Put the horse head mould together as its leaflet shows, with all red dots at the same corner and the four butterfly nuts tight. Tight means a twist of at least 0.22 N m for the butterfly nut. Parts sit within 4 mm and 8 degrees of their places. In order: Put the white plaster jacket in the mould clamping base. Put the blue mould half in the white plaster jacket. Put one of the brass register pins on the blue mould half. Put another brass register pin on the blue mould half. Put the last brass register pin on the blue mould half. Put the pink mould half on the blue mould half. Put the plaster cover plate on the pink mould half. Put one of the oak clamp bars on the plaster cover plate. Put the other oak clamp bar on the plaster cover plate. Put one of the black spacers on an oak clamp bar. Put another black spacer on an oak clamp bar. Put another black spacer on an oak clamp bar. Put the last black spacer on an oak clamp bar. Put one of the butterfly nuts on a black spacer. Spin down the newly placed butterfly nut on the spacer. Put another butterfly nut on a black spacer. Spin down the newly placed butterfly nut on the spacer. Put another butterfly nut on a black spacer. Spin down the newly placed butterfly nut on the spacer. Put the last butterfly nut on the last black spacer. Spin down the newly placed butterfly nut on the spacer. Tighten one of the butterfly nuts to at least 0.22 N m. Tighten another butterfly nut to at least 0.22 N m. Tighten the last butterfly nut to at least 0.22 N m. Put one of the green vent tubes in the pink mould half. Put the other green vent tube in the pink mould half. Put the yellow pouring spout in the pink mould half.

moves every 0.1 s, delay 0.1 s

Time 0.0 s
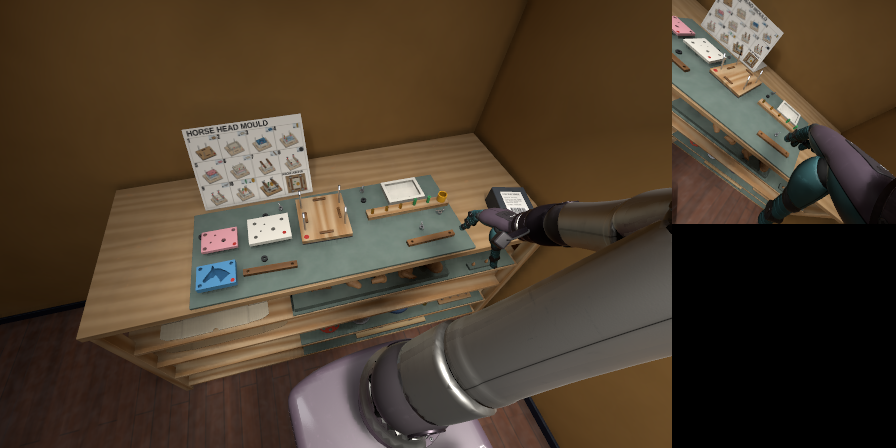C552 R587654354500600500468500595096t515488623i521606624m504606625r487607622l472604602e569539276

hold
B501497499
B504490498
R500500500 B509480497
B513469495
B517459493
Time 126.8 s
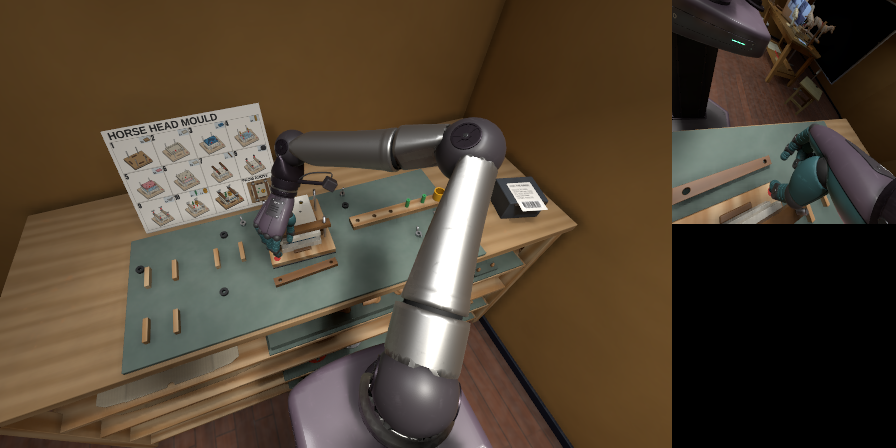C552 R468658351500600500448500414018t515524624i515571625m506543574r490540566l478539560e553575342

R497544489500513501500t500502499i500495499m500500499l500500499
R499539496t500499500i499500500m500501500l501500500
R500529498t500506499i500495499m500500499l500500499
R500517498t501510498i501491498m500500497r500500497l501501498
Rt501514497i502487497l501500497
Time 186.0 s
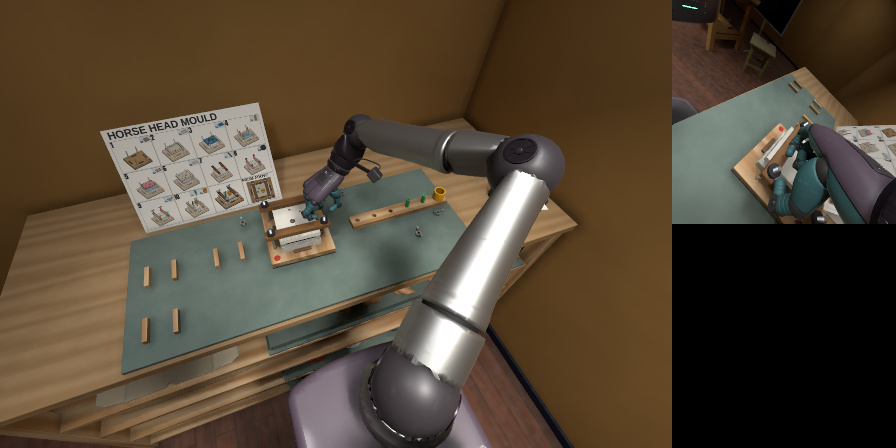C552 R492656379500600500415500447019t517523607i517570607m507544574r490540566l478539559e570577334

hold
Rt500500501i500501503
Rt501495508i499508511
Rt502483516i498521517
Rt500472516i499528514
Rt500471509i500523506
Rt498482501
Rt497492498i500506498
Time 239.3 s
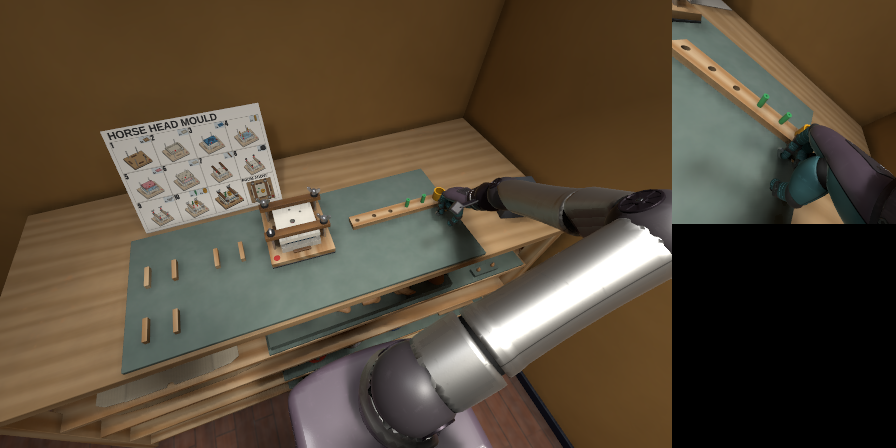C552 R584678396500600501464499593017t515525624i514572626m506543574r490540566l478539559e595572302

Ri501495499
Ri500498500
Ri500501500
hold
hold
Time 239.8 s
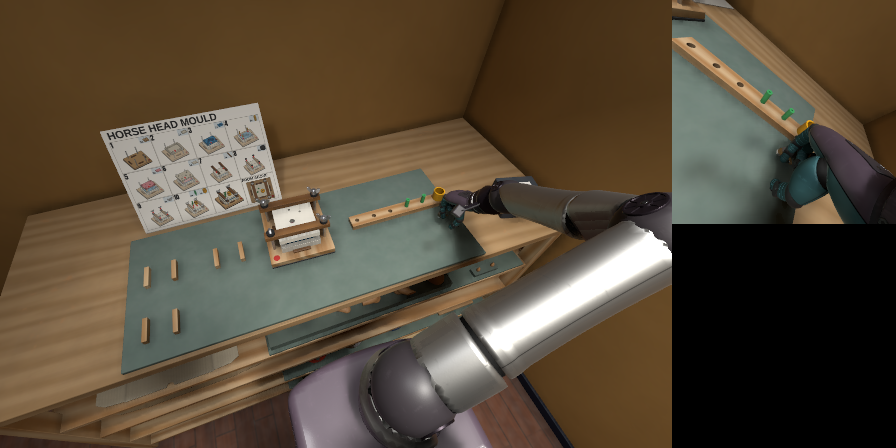C552 R584679394500600500464500593015t515525624i515567625m506543574r490540566l478539559e596572301

hold
hold
R498499499
hold
hold
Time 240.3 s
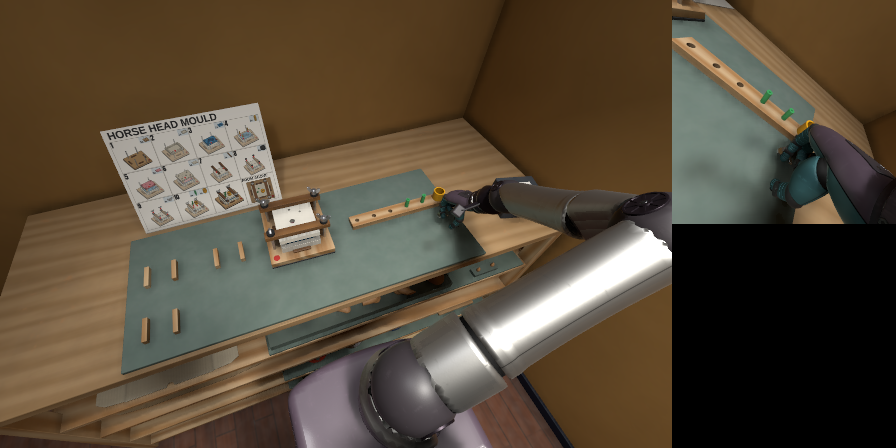C552 R584679394500600500464500593015t515525624i515568625m506543574r490540566l478539559e595572301

hold
hold
R500492499
R499483499
R499471501
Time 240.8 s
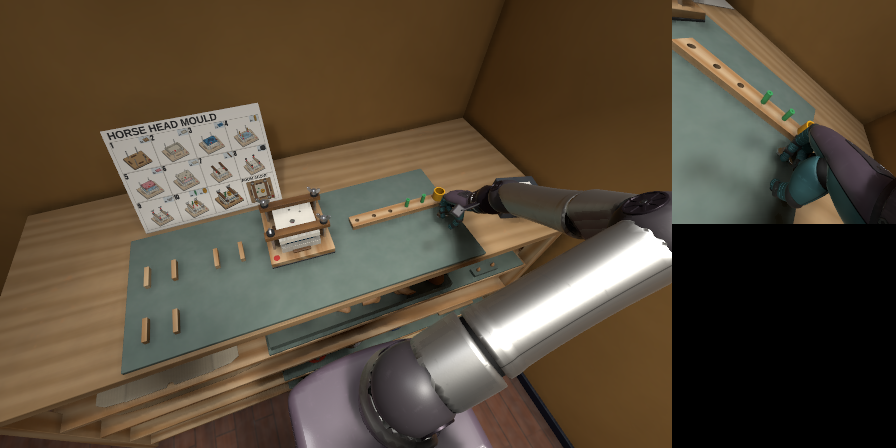C552 R584678394500600500464500593015t515525624i515568625m506543574r490540566l478539559e595571300

R497465504
R494477512500501500500
R492495517
R492510516500501500500
R495515509
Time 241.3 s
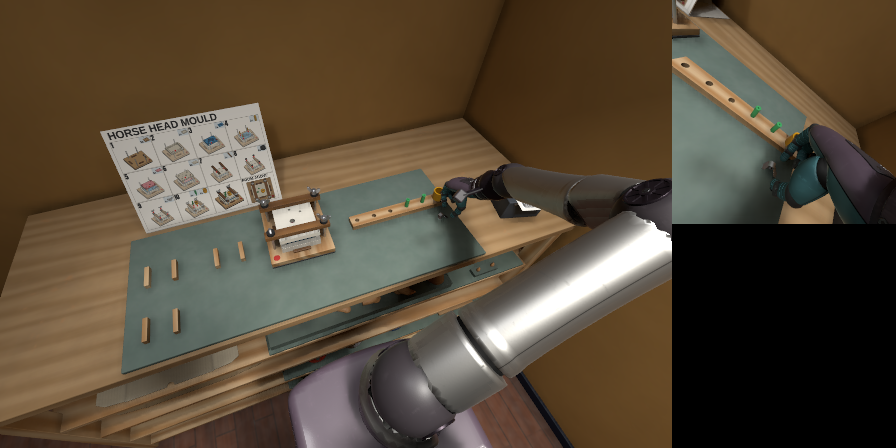C552 R582669397500600500465500594015t515525624i515568625m506543574r490540566l478539559e591566301

R498510503
R499505500
hold
hold
hold
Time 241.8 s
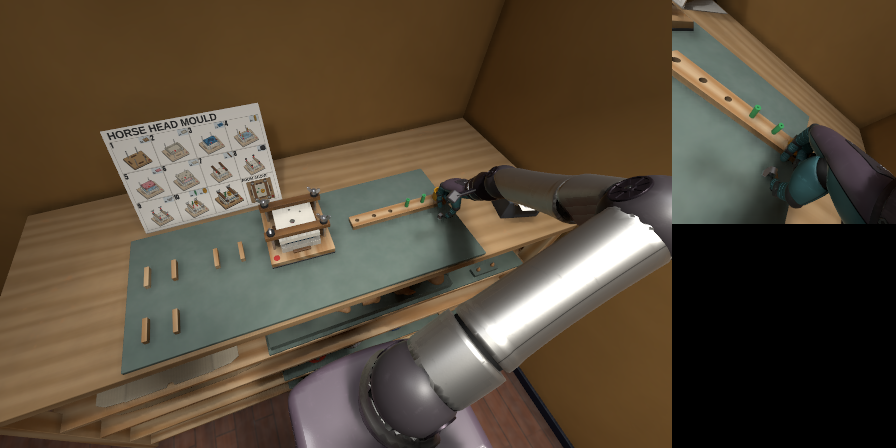C552 R581674400500600500465500594015t515525624i515568625m506543574r490540566l478539559e592569305

R501493495500499500500t500488500i500513500
R504489490500498500500t500476500i500525500
R509488481500496500500t500476500i500524500
R513493474501494500500i500515500
R512501475500494500500
R508507483
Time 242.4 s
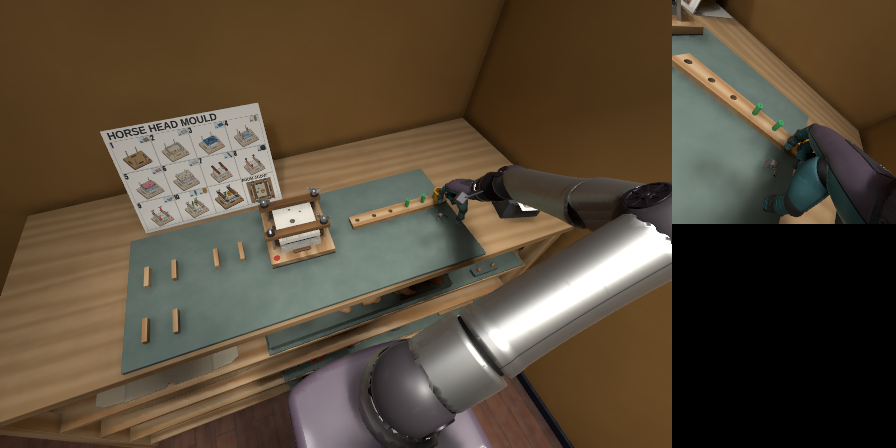C552 R584671395500600500462500592051t515501625i515593625m506543574r490540566l478539559e593568299

R503508492500498500500
hold
hold
hold
R499505498
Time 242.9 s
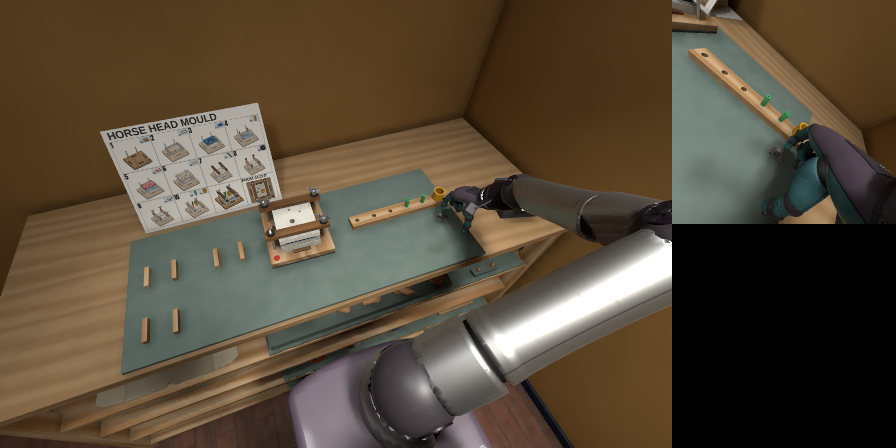C552 R586673391500600500458500591054t515499624i515594625m506543574r490540566l478539559e596570296

R498511498
R498513498
R499510499
R500505499
R500502499
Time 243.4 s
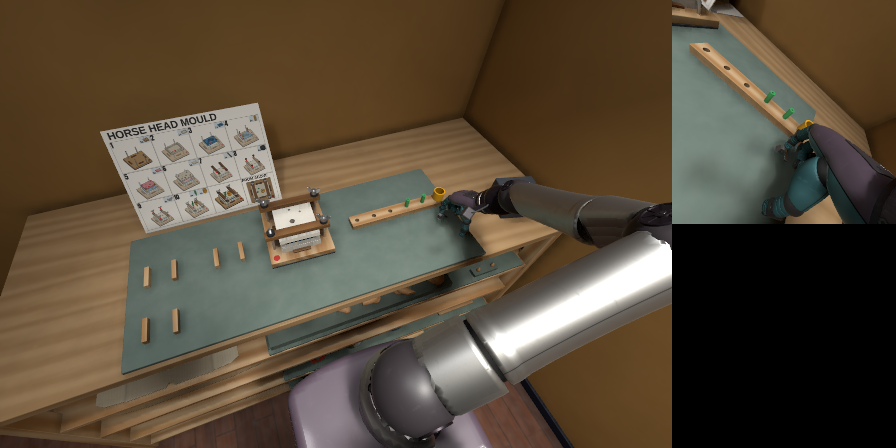C552 R586677391500600500458500591054t515499624i515594625m506543574r490540566l478539559e597572297

R499500500
R498500502
R497500503
R497500504
R497500504
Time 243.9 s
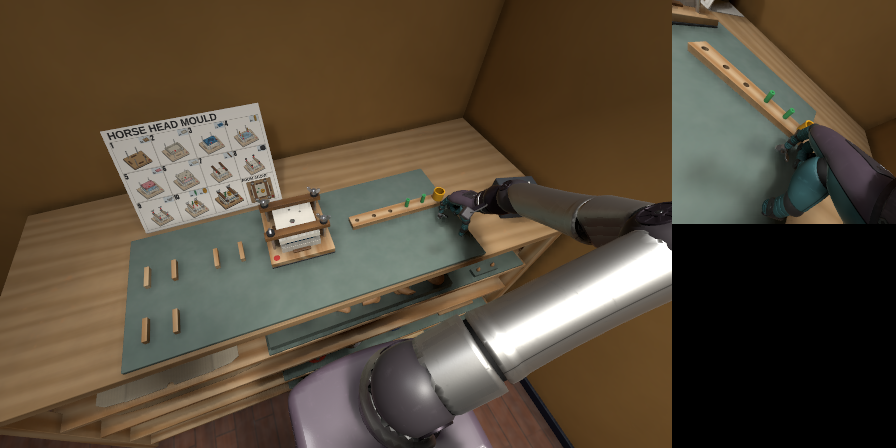C552 R586677392500600500458500591054t515499624i515594625m506543574r490540566l478539559e597573297

R497500504
R497501504
R497501504
R497501504
R497501503
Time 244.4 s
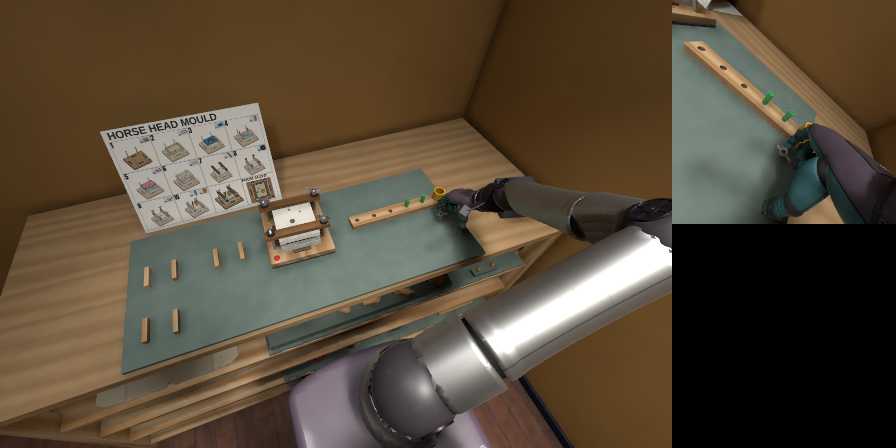C552 R585678394500600500458500591054t515499624i515595625m506543574r490540566l478539559e597573300

R497502503
R497502503
R498498502
R498492501
R499484500
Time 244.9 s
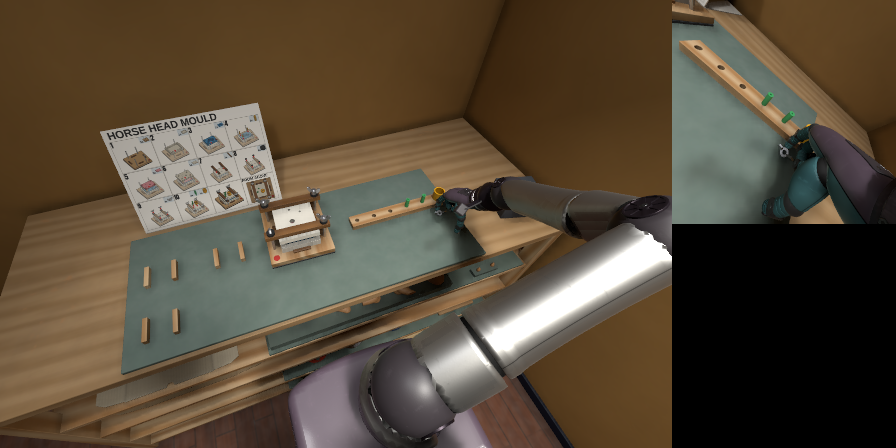C552 R584678395500600500458500591054t515499624i515594625m506543574r490540566l478539559e596574301

R499478499
R499476499
R499477499
R499484499
hold
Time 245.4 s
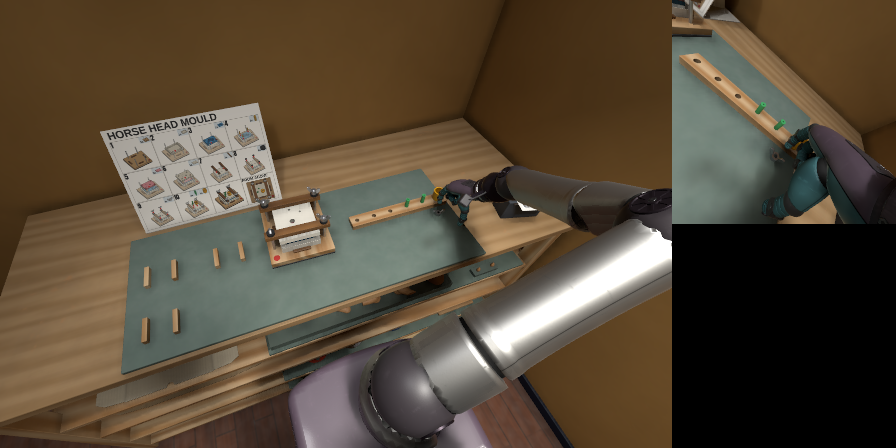C552 R584669396500600500458500591054t515499624i515594625m506543574r490540566l478539559e594568299

hold
hold
R500489499t500505500i500494500
R499479500500502500500t500511500i500488500
R495474505500512500500t500511500i500488500
R491480509500521500500t500511500i500489500
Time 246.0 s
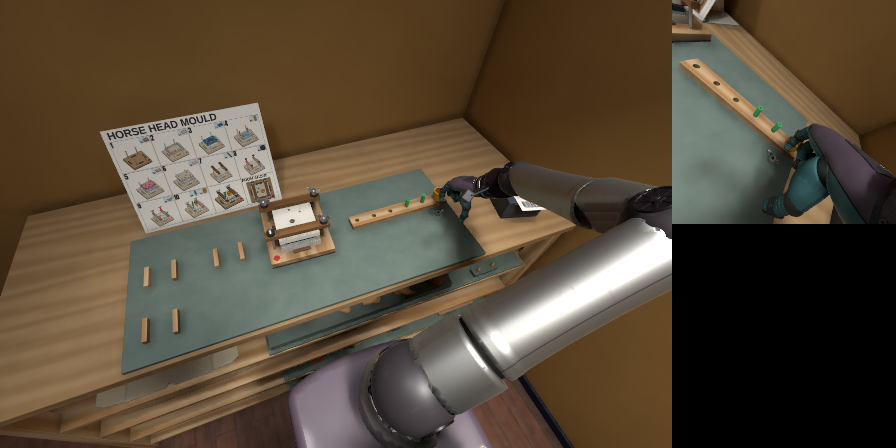C552 R584665396500600500459500591043t515506625i515586625m506543574r490540566l478539559e591564298

R490503510500521500500t500510500i500488500
R493526507500515500500t500510500i500488500
R497536502t500509500i500495500
R499532500t500509500i500495500
R500519499t500502499i500494499
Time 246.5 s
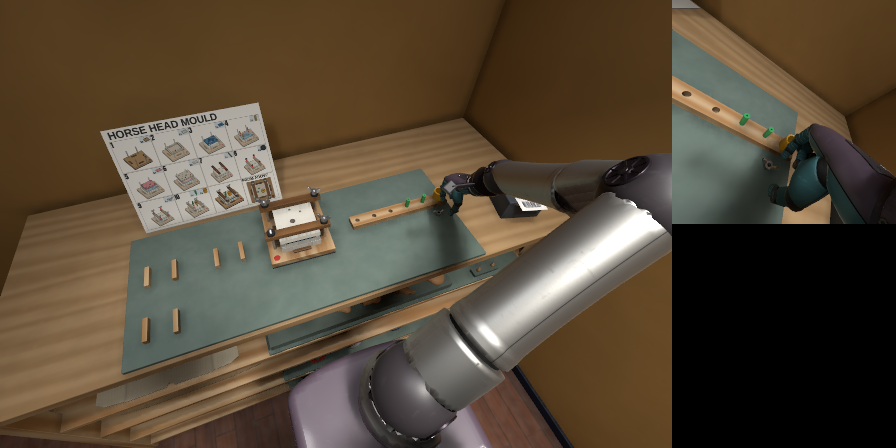C552 R581670399499600500481500598022t515520625i515572626m506543574r490540566l478539559e586563305

Rt500503500i500497500
Rt500503499i500496499
Rt501509498i501492498m500500498r500501498l501500498
Rt500501500i500498500m500501500r500501500l501500500
Rt501504499i501495499m500501499r500500499l500500499
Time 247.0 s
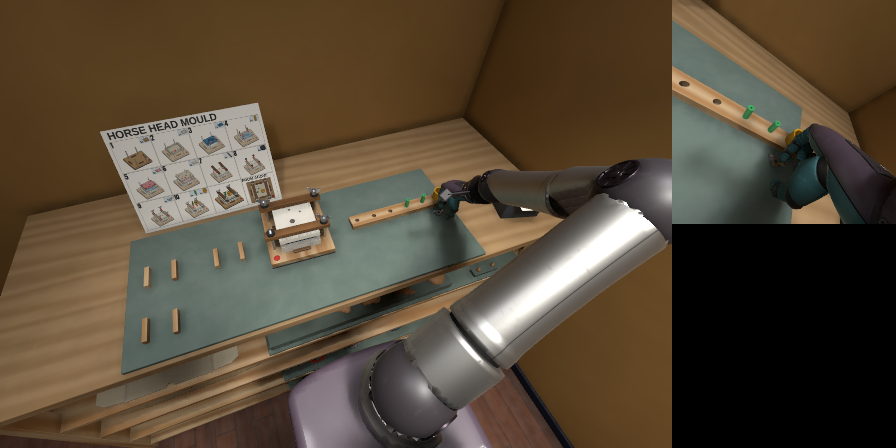C552 R581674399499600500481500598013t515526624i515566625m506543573r490540565l479539559e587564306

R499502499t499496501i499505501m500500502r500500501l500500501
R498508501t500498501l500500501
R498511501i499505501r500500501
R498510501
R499508500
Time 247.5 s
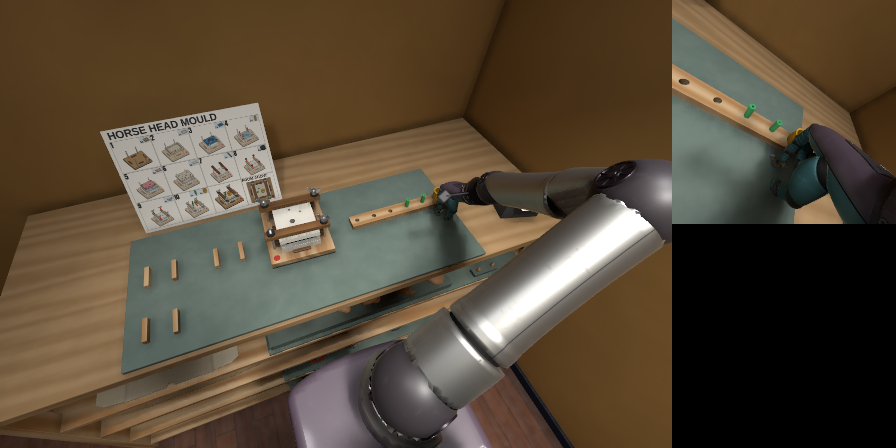C552 R581676399500600500481500598014t515526624i515567625m507543574r490540566l479539559e587565307

R499507499
R500506499
R500504499
R500503497
R500503496
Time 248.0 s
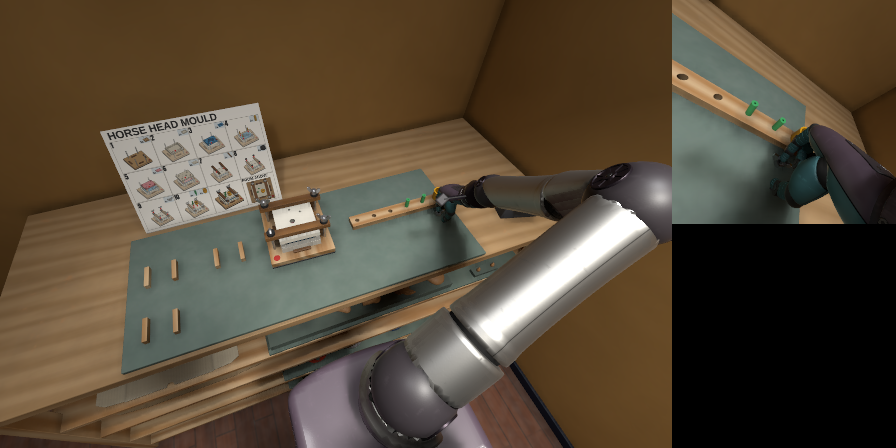C552 R581679400500600500481500598014t515526624i515567625m507543574r490540566l479539559e588567308

R500503494i500502501
R501503491
R501503488
R502503486
R502504486i500496499
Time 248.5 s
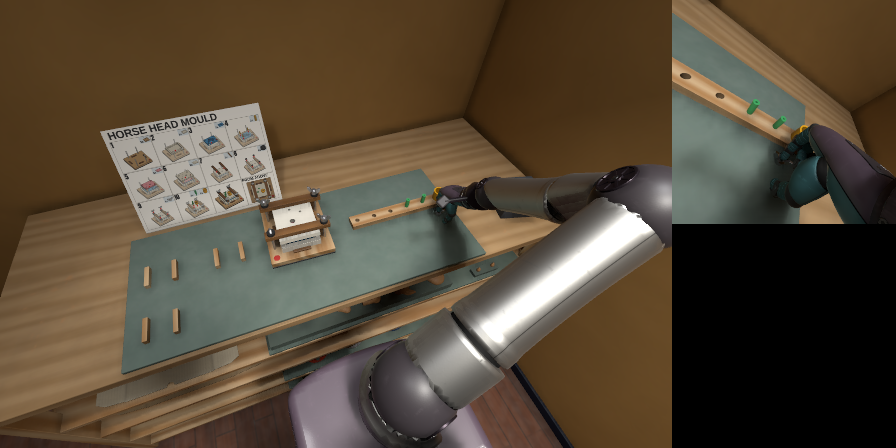C552 R581678398500600501481499598017t515526625i515572626m507543574r490540566l479539559e589567307

R502503488
R501502490i500495499
Ri500493499
Ri501490499
Ri501492499
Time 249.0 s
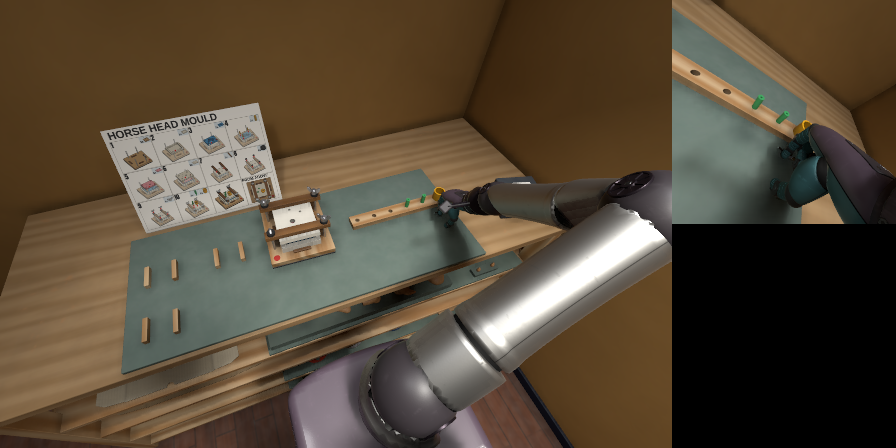C552 R582679394500600501481499598017t515526625i515572626m507543574r490540566l479539559e590566304

Ri501492499
Ri501492499
R500501497i501491499
R500494497
R500486498i501491498
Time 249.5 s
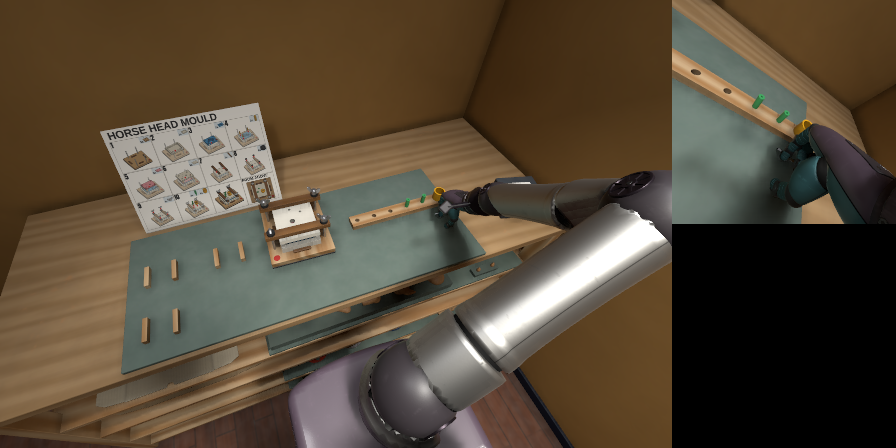C552 R582679394500600501481499598015t515525625i515569626m507543574r490540566l479539559e590566303

R500471501
R499463505i500500499
R498475512i499502500
R497495517i499503501
R497511514i499504501
